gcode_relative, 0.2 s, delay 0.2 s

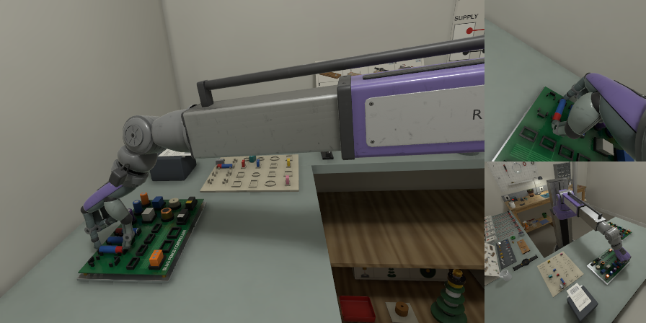R 825 100 40, -7 16 -99, 98 21 -4, 26, tips 15 14 122, 15 77 123, 7 33 70, -7 28 65, -17 31 55. Base. Camera 380 432 376, 37 -85 -38, -93 -36 -10

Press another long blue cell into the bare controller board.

G91 G1 X0.1 Y-3.7 Z22.8 A0.0 B0.0 C0.0 S36.0
M100 (thumb) 0.1 1.1 0.0
M100 (index) 0.0 -2.0 0.3
M100 (middle) -1.0 0.9 4.3
M100 (ring) 0.1 1.8 4.1
M100 (little) -0.6 1.0 4.4
